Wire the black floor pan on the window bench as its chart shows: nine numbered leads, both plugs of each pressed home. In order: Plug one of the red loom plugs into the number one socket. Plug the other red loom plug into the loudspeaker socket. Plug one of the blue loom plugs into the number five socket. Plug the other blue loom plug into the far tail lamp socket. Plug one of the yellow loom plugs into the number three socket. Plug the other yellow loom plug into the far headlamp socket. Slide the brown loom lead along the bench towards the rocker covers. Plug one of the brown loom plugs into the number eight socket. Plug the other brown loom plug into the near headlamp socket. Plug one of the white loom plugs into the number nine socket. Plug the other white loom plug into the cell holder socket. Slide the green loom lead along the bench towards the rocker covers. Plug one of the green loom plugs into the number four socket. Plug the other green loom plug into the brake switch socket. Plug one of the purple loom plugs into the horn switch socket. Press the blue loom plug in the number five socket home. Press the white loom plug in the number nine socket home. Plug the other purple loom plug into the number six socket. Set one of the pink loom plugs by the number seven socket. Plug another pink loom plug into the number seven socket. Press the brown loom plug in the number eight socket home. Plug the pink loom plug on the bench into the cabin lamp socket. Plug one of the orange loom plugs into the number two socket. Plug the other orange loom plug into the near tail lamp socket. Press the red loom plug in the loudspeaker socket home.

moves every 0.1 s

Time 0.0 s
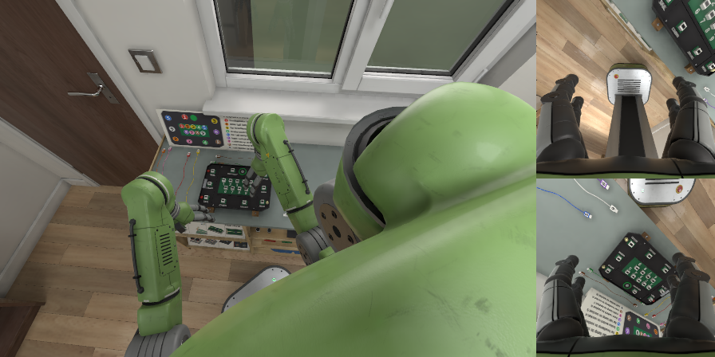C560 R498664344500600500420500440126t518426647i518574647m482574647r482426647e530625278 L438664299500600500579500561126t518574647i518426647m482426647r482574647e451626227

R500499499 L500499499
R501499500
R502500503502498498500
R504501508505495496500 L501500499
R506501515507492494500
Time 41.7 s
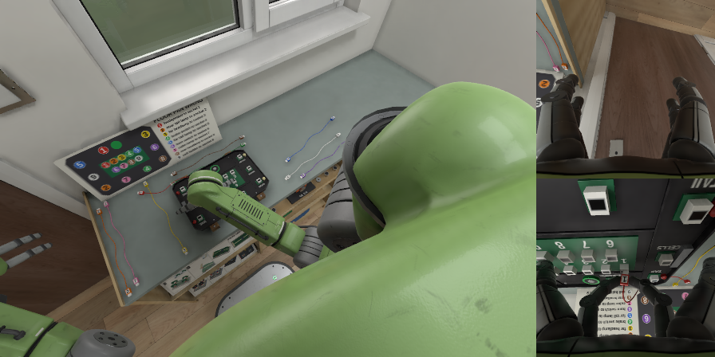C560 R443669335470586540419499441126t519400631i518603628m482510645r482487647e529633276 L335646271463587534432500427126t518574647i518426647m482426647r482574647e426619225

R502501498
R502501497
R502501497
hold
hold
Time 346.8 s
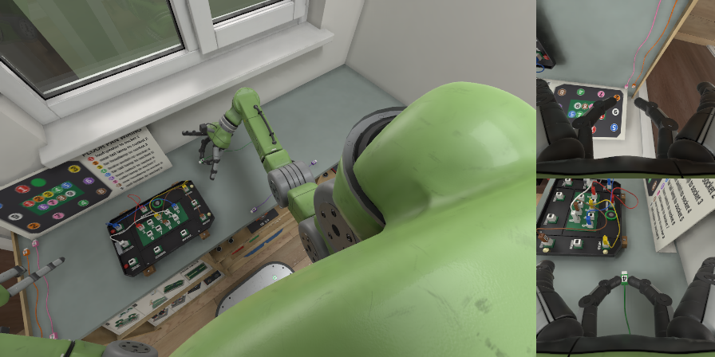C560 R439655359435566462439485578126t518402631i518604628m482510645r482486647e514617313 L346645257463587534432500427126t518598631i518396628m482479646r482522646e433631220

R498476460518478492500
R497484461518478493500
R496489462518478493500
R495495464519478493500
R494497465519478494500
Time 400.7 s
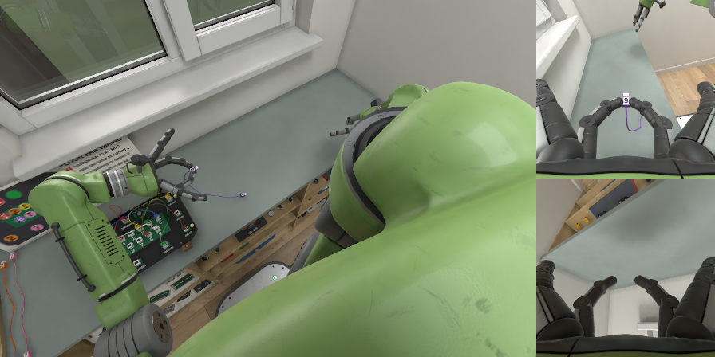C560 R579645387493587549401500486126t518402631i518604628m482521646r482478647e545617295 L448621328574544552545525414126t518598631i518396628m482489646r482513646e441621234

L492512491502513526500
L492512491503514526500
L492512492503514525500
L491513491502513525500
L491513491502513525500
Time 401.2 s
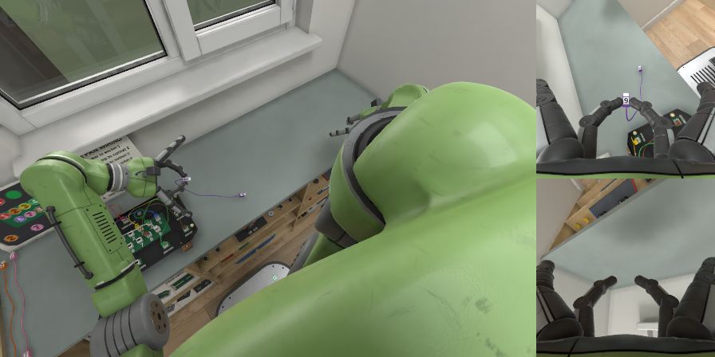C560 R579645387493587549401500486126t518402631i518604628m482521646r482478647e545617295 L443628324558572538508542409126t518598631i518396628m482489646r482513646e440618239

L491514491503513525500
L492514491503514525500
L491515490502514526500
L490514490502513526500e510503495
L490515490503513525500e512503489
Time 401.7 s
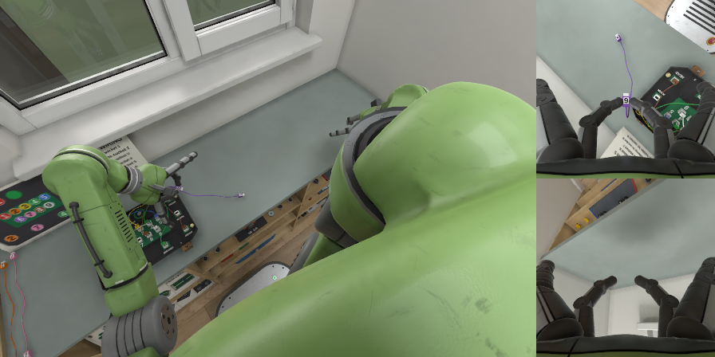C560 R579646387493587549401500486126t518402631i518604628m482521646r482478647e545618295 L437637319529591531467540414126t518598631i518396628m482489646r482513646e443619238

L491515489503513525500e512506487
L490516489503513525500
L489516490503513525500
L489516491502513525500
L489516490502513525500
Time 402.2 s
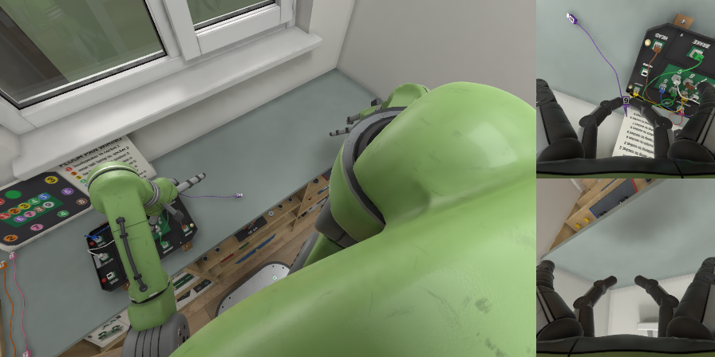C560 R579645387493587549401500486126t518402631i518604628m482521646r482478647e545617295 L431645315494594533434521428126t518598631i518396628m482489646r482513646e449627232

L489516490503512524500
L490515491503511521500
L491513492502509517500
L493509494501505511500
L496506496501503507500
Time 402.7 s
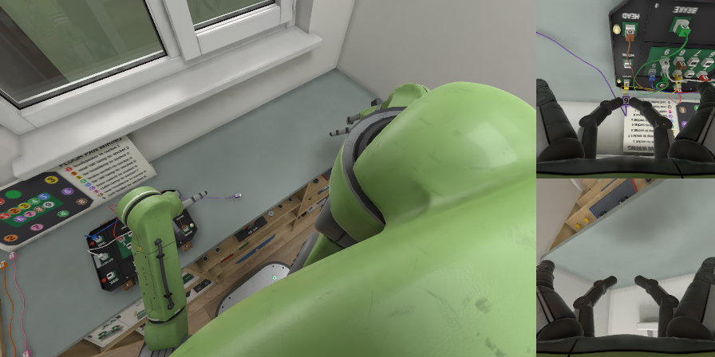C560 R579645387493587549401500486126t518402631i518604628m482521646r482478647e545617296 L426651312473588539420501440126t518598631i518396628m482489646r482513646e452636223

hold
hold
hold
L500500499
hold
hold
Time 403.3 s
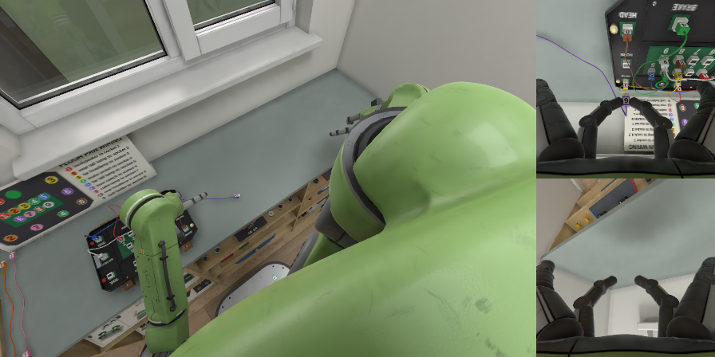C560 R579645387493587549401500486126t518402631i518604628m482521646r482478647e545617295 L426652312471587539420500441126t518598631i518396628m482489646r482513646e452636221

L500503499
L500507499
L500513499499499500500
L500518498
L500521499500499500500
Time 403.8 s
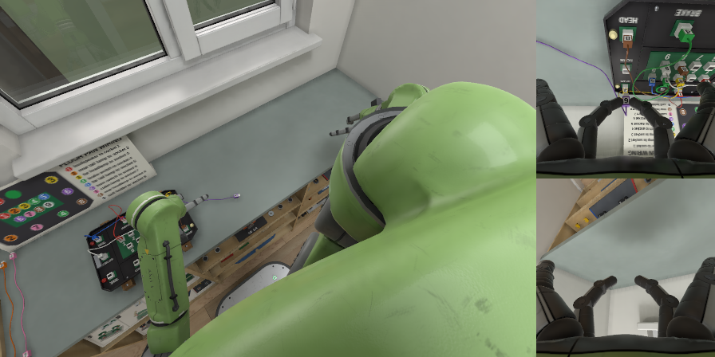C560 R579645387493587549401500486126t518402631i518604628m482521646r482478647e545617295 L426657312471588538420499440126t518598631i518396628m482489646r482513646e452637220

L500523498
L500521499
L500518498
L500513499
L500508499
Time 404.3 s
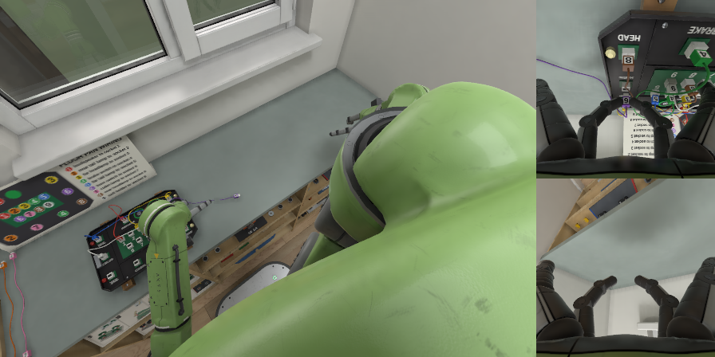C560 R579645387493587549401500486126t518402631i518604628m482521646r482478647e545617295 L426667312471588538420499439126t518598631i518396628m482490646r482513646e453639216

L500503499
hold
hold
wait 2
L500500499500499500500
L500501499499498501500
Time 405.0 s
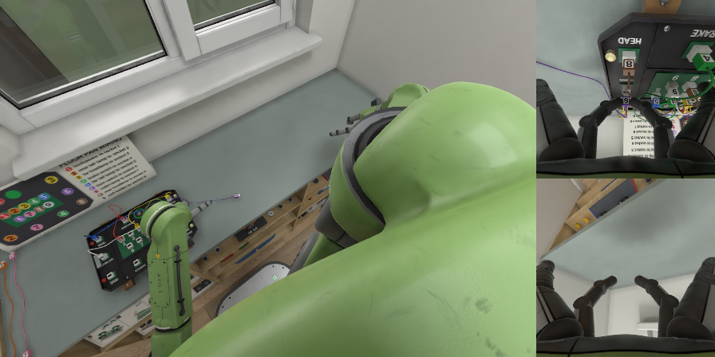C560 R579645387493587549401500486126t518402631i518604628m482521646r482478647e545617295 L426668312470588538421499439126t518598631i518396628m482490646r482513646e453639216

L500503499
L499504498
L499504498
L499504498
hold
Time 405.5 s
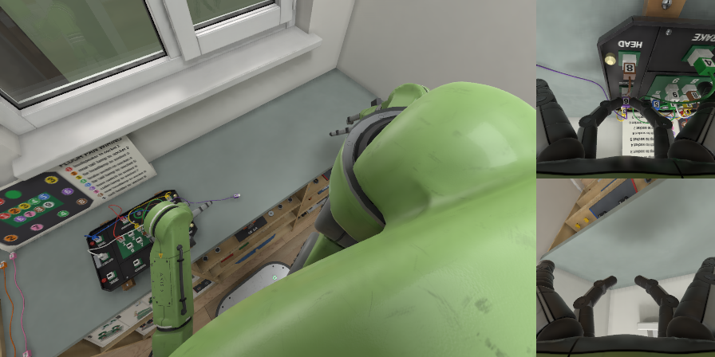C560 R579645387493587549401500486126t518402631i518604628m482521646r482478647e545617296 L426670312469588537421498438126t518598631i518396628m482490645r482513646e453639216

hold
hold
Lm500492500r500506500
L500502499m500492499r500509500
Lm500492498r500509499
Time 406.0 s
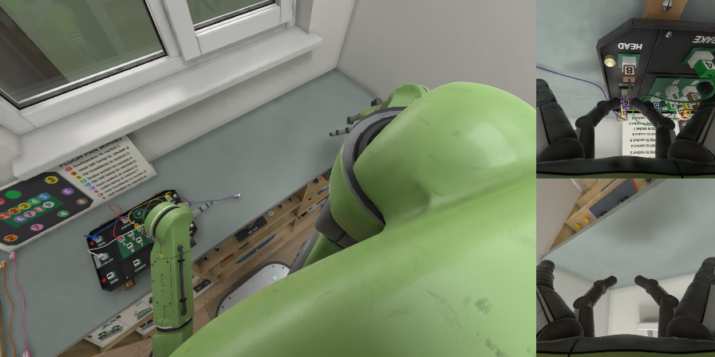C560 R579645387493587549401500486126t518402631i518604628m482521646r482478647e545617295 L426670311469588537421498438126t518598631i518396628m482484645r482518646e453639215

Lm500496500r500505500
Lm500501501r500499500
Lm500503502r500496501
Lm500504502
Lr500497501
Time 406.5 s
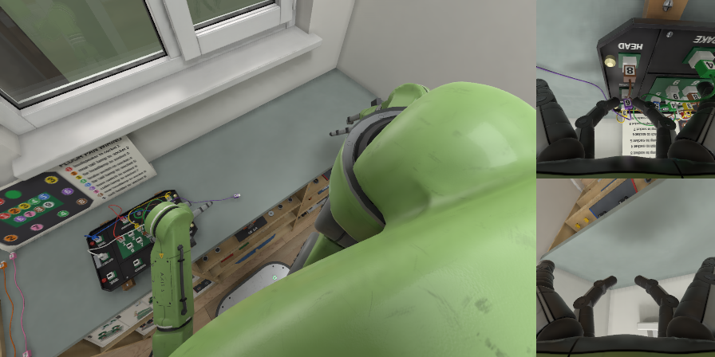C560 R579645387493587549401500486126t518402631i518604628m482521646r482478647e545617295 L426670311469588536421498438126t518598631i518396628m482484646r482518646e453639216

hold
hold
hold
hold
hold
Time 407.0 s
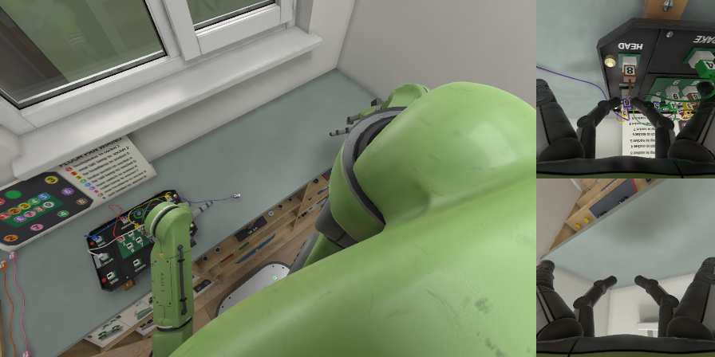C560 R579645387493587549401500486126t518402631i518604628m482521646r482478647e545617295 L426670311469588536421498438126t518598631i518396628m482486647r482517647e453639216

L499498499
L498496499500501499500
L498493500501502499500
L498492500501502499500
L499493500
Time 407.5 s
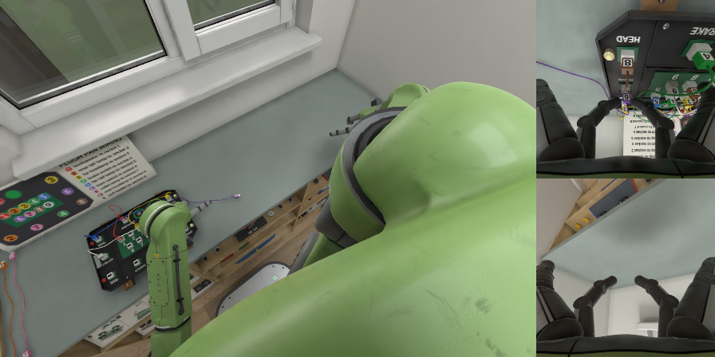C560 R579645387493587549401500486126t518402631i518604628m482521646r482478647e545617295 L425668312471588538420500440126t518598631i518396628m482486647r482516647e453639216

L499494499501501499500
L499496499
hold
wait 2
Lm500508499r500490499
hold
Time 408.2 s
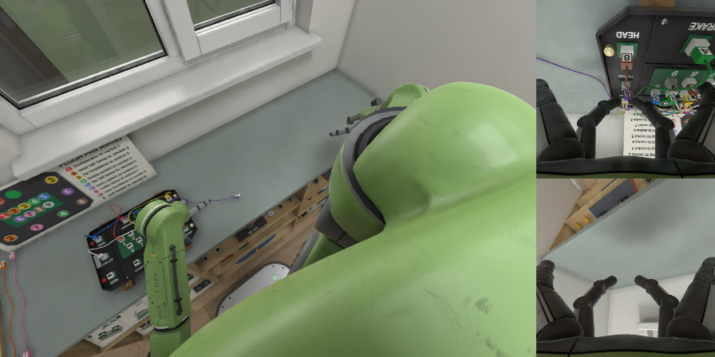C560 R579645387493587549401500486126t518402631i518604628m482521646r482478647e545617295 L425667312472588538420501440126t518598631i518396628m482487646r482515647e453639216

hold
Lm500504499r500492498
Lm500507498r500489497
Lm500508497r500488496
Lm500510497r500489496
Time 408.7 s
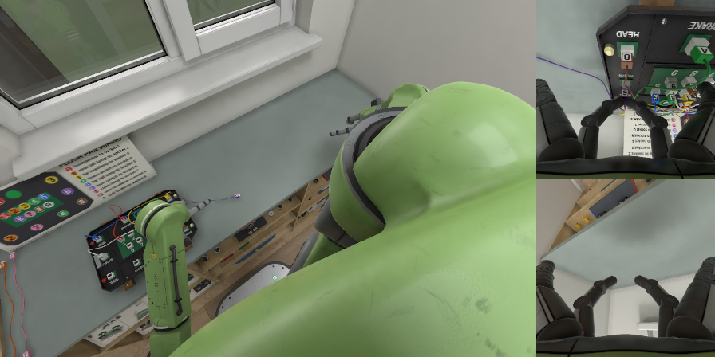C560 R579645387493587549401500486126t518402631i518604628m482521646r482478647e545617296 L425666312472588539420501440126t518598631i518396628m482491647r482506646e453639216

Lm500513495r500489494
Lm500515494
Lm500516492r500491494
hold
hold
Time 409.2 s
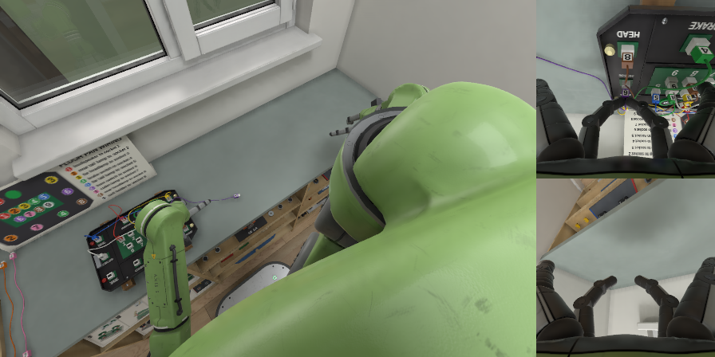C560 R579645387493587549401500486126t518402631i518604628m482521646r482478647e545617295 L425666312472588539420501441126t518598631i518396628m482493646r482508646e453639216

hold
hold
hold
hold
L499501498
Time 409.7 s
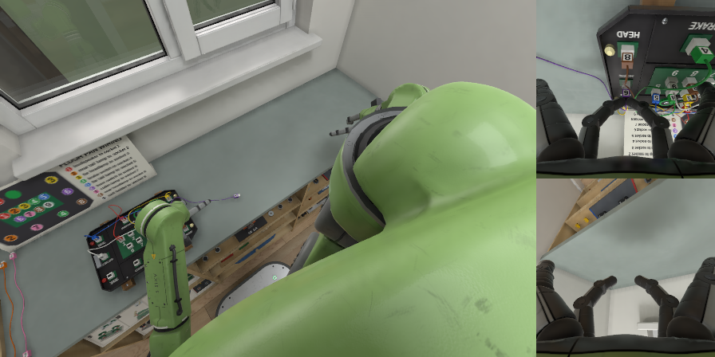C560 R579645387493587549401500486126t518402631i518604628m482521646r482478647e545617295 L425666312472588539420501441126t518598631i518396628m482493646r482509646e453639216

hold
hold
Lm500501500r500496499
Lr500494498
Lm500502499r500492498
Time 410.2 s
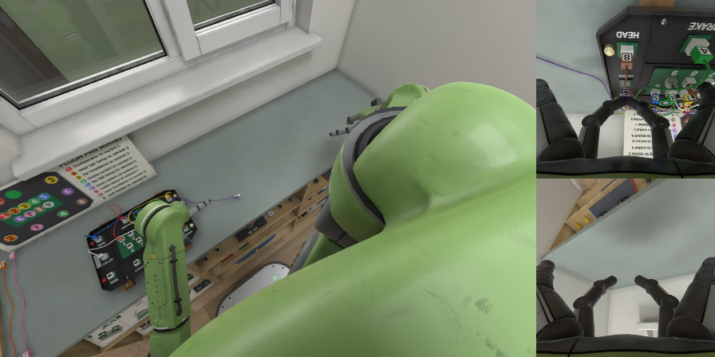C560 R579645387493587549401500486126t518402631i518604628m482521646r482478647e545617295 L425666312472588539420501441126t518598631i518396628m482493646r482508646e453639216

L499501499m500503499r500490497
Lm500505498r500489496
Lm500507497r500489495
hold
hold
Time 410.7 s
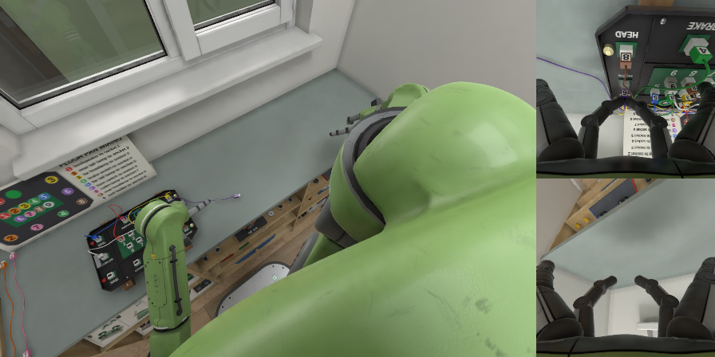C560 R579645387493587549401500486126t518402631i518604628m482521646r482478647e545617296 L425666312472588539420501440126t518598631i518396628m482491646r482506646e453639216

L500503500
L500504500
L500505499
Lm500505498r500500499
L500504499m500508497r500501499
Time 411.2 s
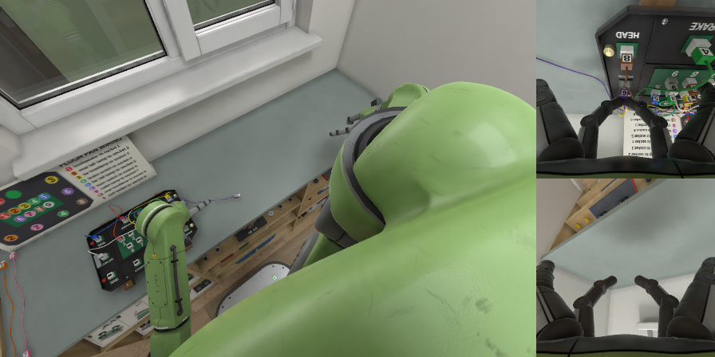C560 R579645387493587549401500486126t518402631i518604628m482521646r482478647e545617296 L425667312472588539420501440126t518598631i518396628m482490646r482506646e453639216

Lm500511496
Lm500513495
Lm500513495r500497499
Lm500512496r500493499
hold
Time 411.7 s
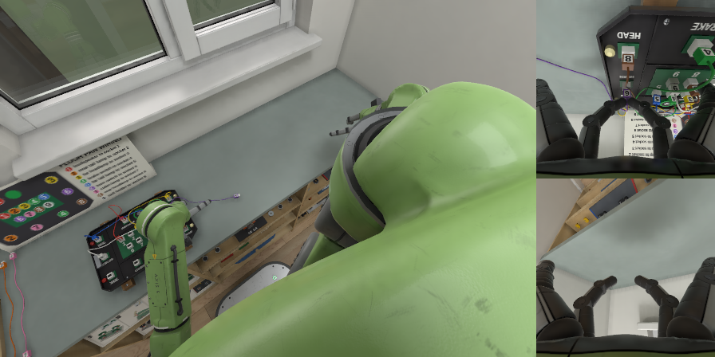C560 R579645387493587549401500486126t518402631i518604628m482521646r482478647e545617295 L425667312472588539420501441126t518598631i518396628m482495645r482511646e453639216

hold
L498503498
hold
L498505499500500500500
L498507499
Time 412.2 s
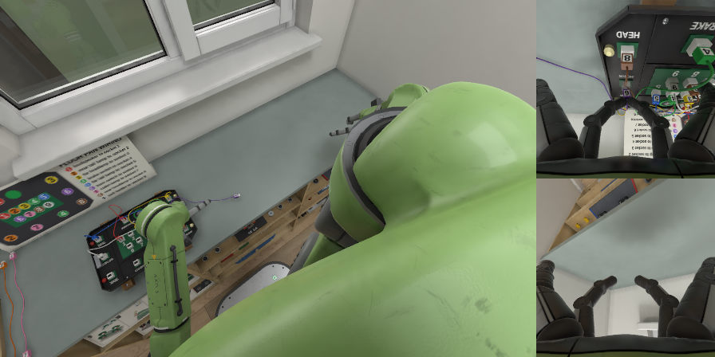C560 R579645387493587549401500486126t518402631i518604628m482521646r482478647e544617295 L425667312472587540419501441126t518598631i518396628m482495646r482510647e453639216

L498509498
L499509498
L499509498m500498499r500493496
L498510498m500497498r500489494
Lm500496498r500487493
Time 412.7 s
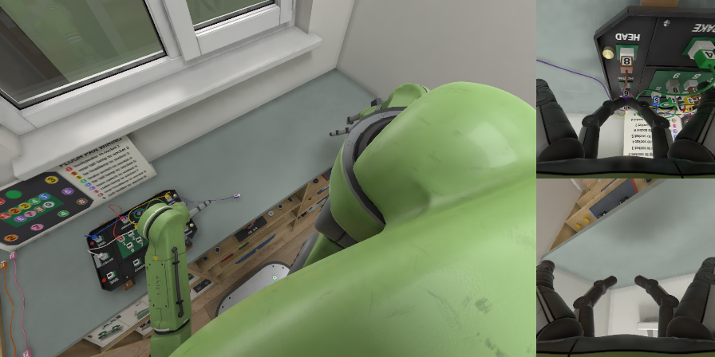C560 R579645387492587549401500486126t518402631i518604628m482521646r482478647e544617296 L424668312471587540420501441126t518598631i518396628m482492645r482508645e453639215

L499508499r500486494
Lm500503500r500488496
Lm500508501r500490499
hold
hold
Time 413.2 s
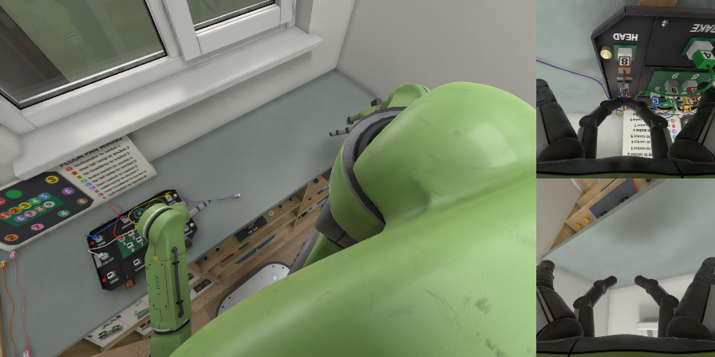C560 R579645388493587549401500486126t518402631i518604628m482521646r482478647e544617296 L424668312471587540420501440126t518598631i518396628m482490646r482506646e453639215

L500507499
L499505499
L499503499
L499501499
L499500499m500506497r500501498
